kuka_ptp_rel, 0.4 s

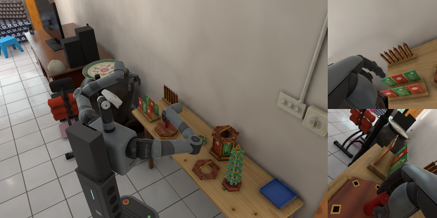R joints 60 52 -58 108 79 -53 -4, 577 -12 88, 4 5 -100, 39 92 7, 22, tips 16 28 123, 25 67 125, 6 66 124, -14 43 56. L joints 63 77 -22 125 80 -100 57, 520 220 359, 0 0 -100, -100 0 0, 54, tips 17 4 124, 28 -90 125, 6 -44 75, -13 -40 67. Torso joints 533. Base. Camera -668 -927 1345, 64 48 -59, 57 -82 -4

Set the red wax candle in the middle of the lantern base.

R: PTP_REL {A1 1.74, A2 0.69, A3 1.65, A4 0.67, A5 1.95, A6 -2.15, A7 0.59}
R: GRIP(33.9)
R: SET_thumb({thumb_x -0.2, thumb_y -8.4, thumb_z 0.3})
R: SET_index({index_x 1.2, index_y 7.2, index_z 0.2})
R: SET_middle({middle_x 0.0, middle_y 7.2, middle_z 0.3})
R: SET_ring({ring_x -0.1, ring_y -0.6, ring_z 4.0})
L: PTP_REL {A1 -0.08, A2 0.06, A3 0.08, A4 0.07, A5 0.03, A6 0.03, A7 0.01}
L: GRIP(29.3)
L: SET_thumb({thumb_x 0.2, thumb_y -16.8, thumb_z -0.1})
L: SET_index({index_x -1.7, index_y 15.2, index_z -0.3})
